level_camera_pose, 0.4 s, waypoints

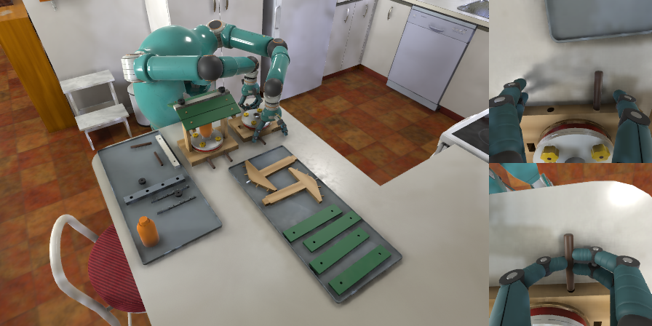R 26 870 1299, 0 100 0, 88 0 48, 5, tips 0 -12 128, 12 10 129, -12 9 130. L 108 852 1069, 0 100 -1, -92 -1 -39, 126, tips 0 75 145, 12 -74 147, -12 -74 147. Base. Camera 874, 0 69 72, 100 0 0
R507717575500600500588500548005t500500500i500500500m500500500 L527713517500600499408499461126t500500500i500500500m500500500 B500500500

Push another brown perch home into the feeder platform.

R507717573500600501588499548000t500516490i500487492m500486491 L524713520500600499408499460126t500500501
